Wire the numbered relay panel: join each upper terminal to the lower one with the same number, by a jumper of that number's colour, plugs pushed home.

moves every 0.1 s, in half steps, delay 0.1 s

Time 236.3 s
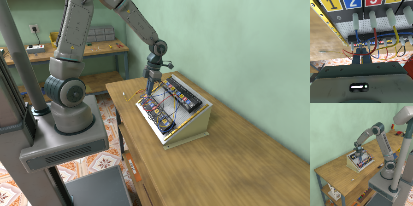C533 R494614444481598489541497409007e444497429

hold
R504504503503498501500
R507508505
R509510504
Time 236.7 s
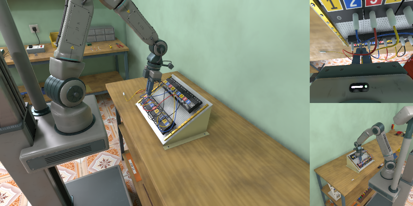C533 R494615445481598489541498409007e445497429

R505508502
R505508502
R506510504
R510516506
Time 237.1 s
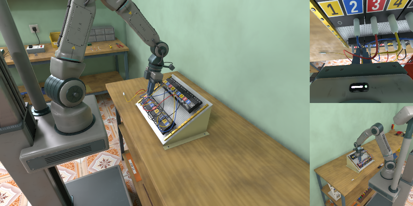C533 R496616445481598490541498409007e446498430

R512520505
R514522506
R514522506
R514522506
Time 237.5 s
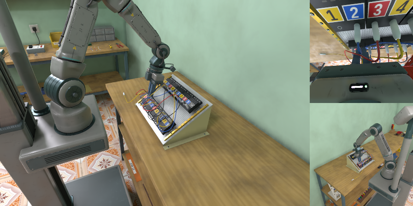C533 R497618446480597489541499409007e449500433

hold
hold
R505506502
R500498500
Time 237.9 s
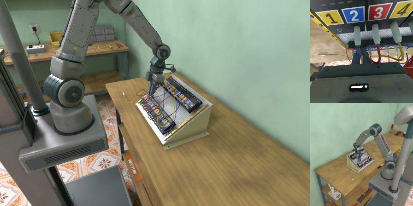C533 R497619446479597489541499409007e450501433

hold
R500496500
hold
hold
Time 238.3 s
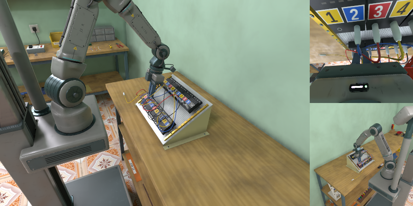C533 R497619446481598490541499409007e449500432

R500496500500500500510
hold
hold
hold
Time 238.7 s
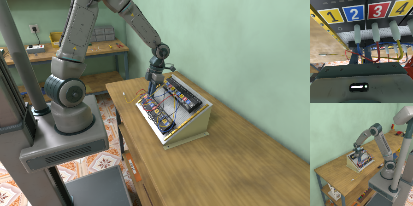C533 R497618446481598490541499409017e448500432

R502494499
R504484500
R508462503
R513436507
R514412511502496499500
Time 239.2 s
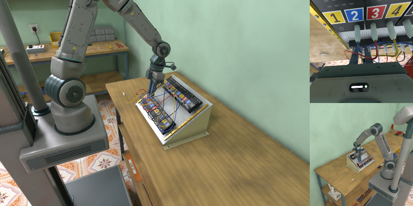C533 R498615446481598490541499409017e447499431

R512400514501490497500
R495402525504478494507
R473416539505464488500
R448442551511450486500
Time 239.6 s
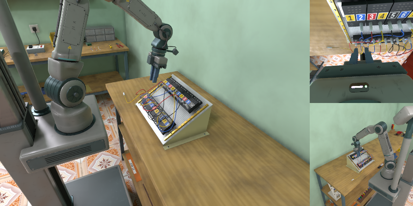C533 R499596449484598490548499412024e440494423

R429468563514442484500
R422492567517436485500
R421508570520432486500
R424524566523430488500
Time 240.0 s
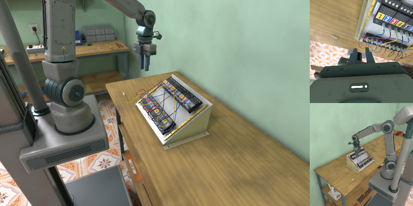C533 R487588461497600495577499436024e429489413

R429540563524430490500
R437556557524430494500
R441570552525430496500
R447582545527432500500
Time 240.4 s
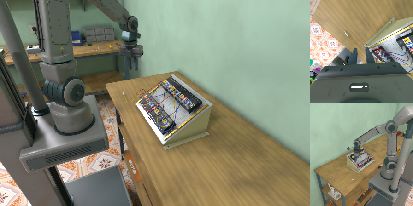C533 R472596474503599512598499480024e425489409

R449588542526434502500
R457594538522438504500
R459598534521444505500
R464592527517456507500e570534570
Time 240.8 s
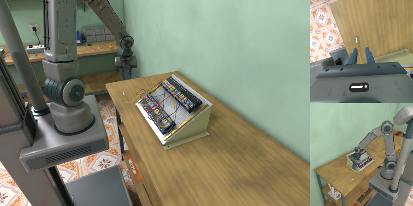C533 R462613482493596527596500527024e430491419

R471582522513468507500e568536562
R478562518509480504500
R486540512
R493520504
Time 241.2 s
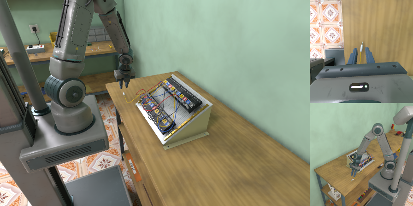C533 R455630487482593532587500549024e443498432

R496508502500500500500
hold
hold
hold
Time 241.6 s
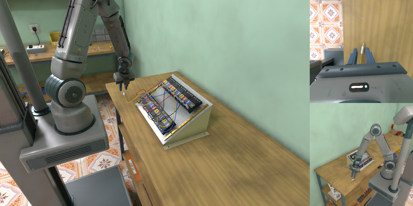C533 R454632487481593533587500550024e446499433

R503518501
R503536501497498499500
R504542500
R501534502
R500522500
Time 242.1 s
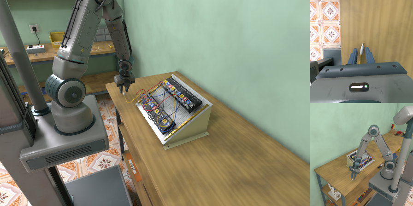C533 R455638488481593531586500551024e450502437

R500514500
R500506500
hold
hold
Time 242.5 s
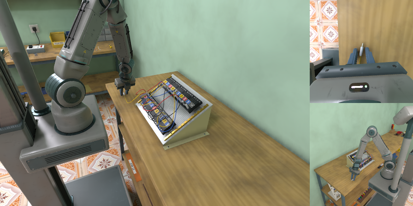C533 R455641488481593531586500551024e454505438

R499500498500500500476
hold
hold
hold
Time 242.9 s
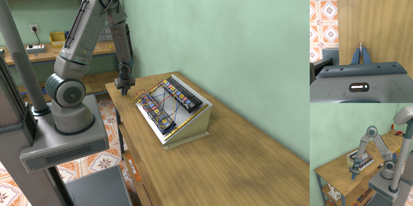C533 R455641488481593531586500551008e454505438

hold
hold
hold
R503490501500502500500
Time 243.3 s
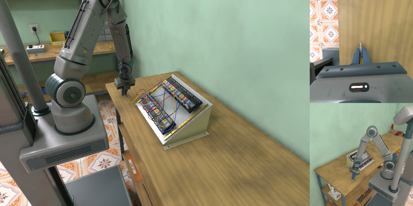C533 R454641488481593531586500551008e454505438

R504474500497504499500
R506446495494512496500
R512424487487522493500
R522412477480534492500
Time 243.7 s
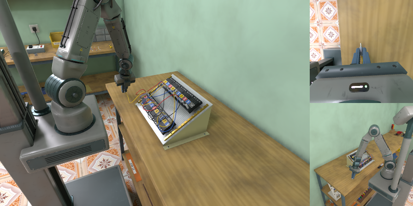C533 R456634487484594530589500546008e447501436

R533412472474542493500
R539414467470550493500
R543414462465556493500
R544418459464558496500
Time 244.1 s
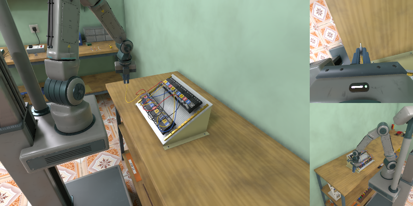C533 R462616482496599516598501517008e429493427

R543422460463558499500
R543428460463558503500
R544432459465558507500
R549440459465558511500e509512536
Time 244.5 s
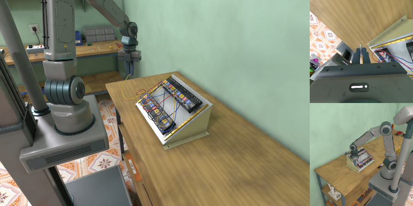C533 R470601474498600492597500477008e425491423

R554448457467558515500e517518552
R559458457469558518500
R567470455472558519500
R577484456473558523500
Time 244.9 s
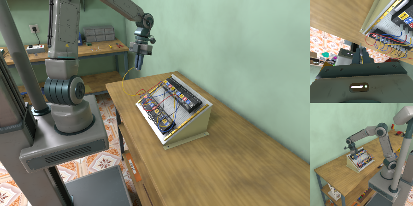C533 R482590465481595475580500441008e428494431

R584494457477556525500
R586514467481552525500
R582532476485544523500
R568550492490532516500
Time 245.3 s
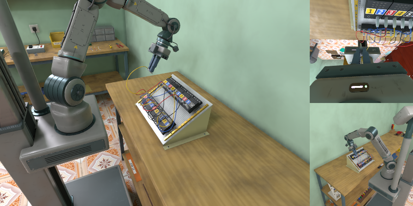C533 R498591458456585473552500415008e444505446

R554556504494518510500
R533546508497508504500
R519530506
R507514505
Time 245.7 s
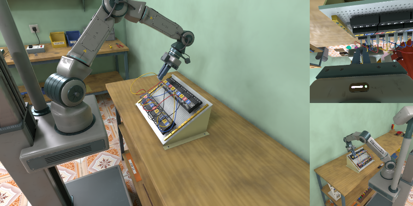C533 R508600458447581475542499409008e460518453

hold
R500502500
hold
hold
hold
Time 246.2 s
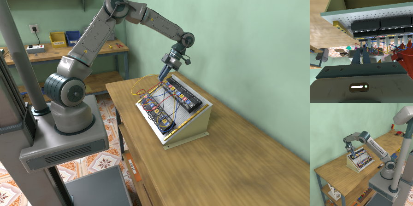C533 R509602459447581475542499409008e461519454

R503504501
R506510504
R506512504
R505510502e505512509
R505508502
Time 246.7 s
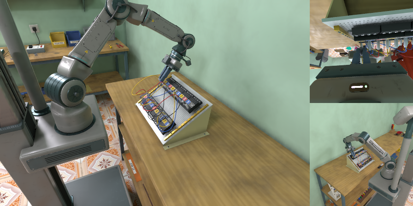C533 R510603459447581475542499409008e462521455

R508510503
R509516504
R513520504
R514522506
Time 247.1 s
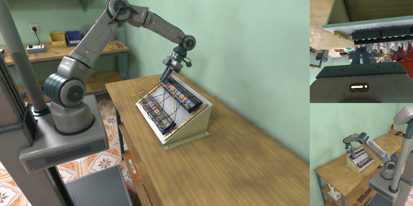C533 R511605460447581475542499409008e463523456

R514522506
R512518505
hold
hold
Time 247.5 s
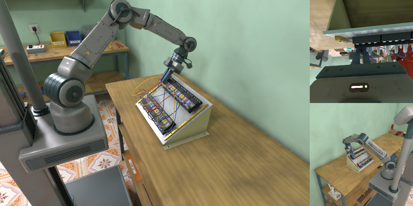C533 R511607460446580474542499409008e465525457

R505506502
R500498500
hold
R500496500
hold
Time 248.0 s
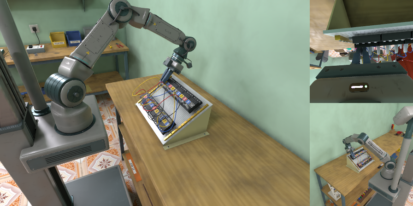C533 R511607460447581475542499409008e464524456

hold
R502496499500500500510
hold
hold
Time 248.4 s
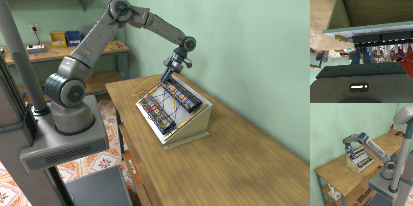C533 R511606460447581475542499409018e463524456

hold
R501496502
R506490504
R517472507
R529454512501500497500
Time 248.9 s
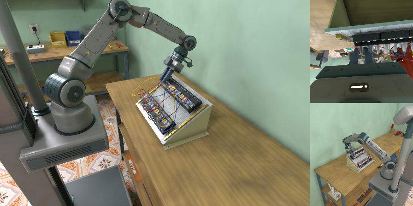C533 R512605460447581475542499409018e464524456

R534436514505500488540
R534428514511500477540
R529426512515500468540e457450477
R518434509516500465540
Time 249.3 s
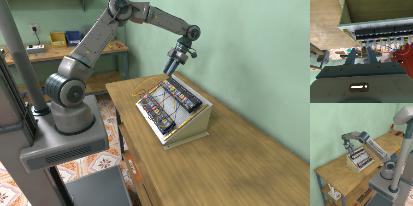C533 R518594463454586478542499409050e463520453

R510448506512500471540
R505464502509500482521
R504482500504500491500
R503494501
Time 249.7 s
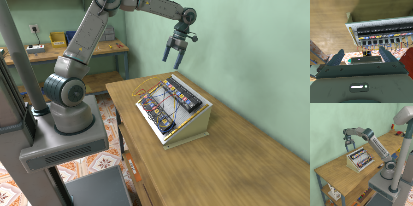C533 R521583464471595486542499409110e455511448

hold
hold
hold
hold
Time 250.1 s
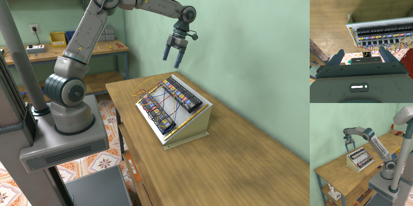C533 R521582465473595487542499409110e454511448

hold
hold
hold
hold
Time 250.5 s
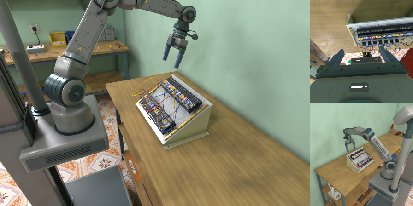C533 R521582465472595487542499409110e454511448

hold
hold
hold
hold
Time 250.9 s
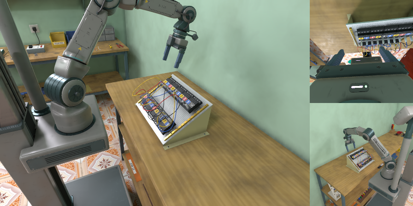C533 R521582465472595487542499409110e454511448

done
